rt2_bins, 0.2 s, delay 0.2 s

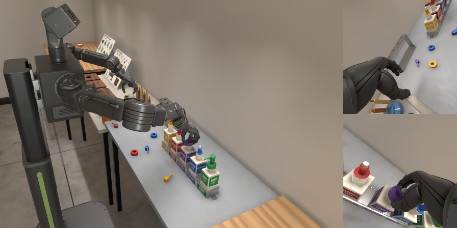R 537 -316 155, -1 1 -100, 99 -14 -1, 32, tips 13 18 104, 20 64 105, 5 61 105, -8 34 49, -18 33 44. L 453 268 203, 0 0 -100, -87 50 0, 45, tips 12 -11 104, 20 -68 105, 5 -68 106, -8 -34 55, -18 -33 50. Base. Camera -46 -1177 829, 43 78 -45, 88 -47 4

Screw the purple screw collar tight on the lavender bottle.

0 128 128 128 128 128 121 202 128 128 128 128 128 128 128 128 128 128 128 128 128 128 128 128 128 128 128 128 128 112 128 128 128 128 128 128 128 128 128 128 128 128 128 128 128 128 128 128
